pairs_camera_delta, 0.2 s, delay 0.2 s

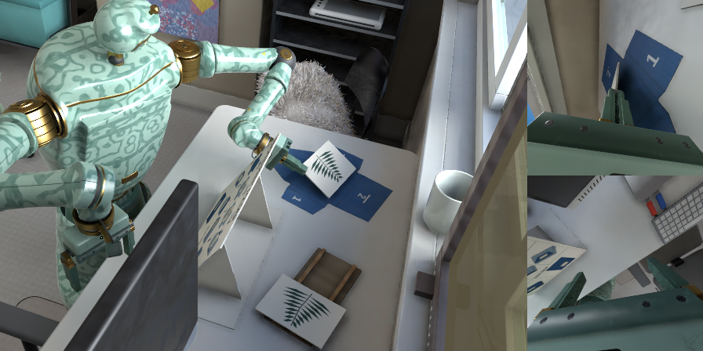R -308 175 1017, -9 75 65, -67 44 -60, 110. L 114 -18 1569, 84 52 16, -45 49 75, 3. Base. Camera 1065, 9 -75 -65

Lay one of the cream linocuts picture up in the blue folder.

R: position x=+0 y=+0 z=+0 | L: position x=+2 y=+5 z=+1 rotation rx=+1.6 ry=-1.6 rz=+2.2 grip=-3 | base forward=+0 left=+0 turn_left=+0.0
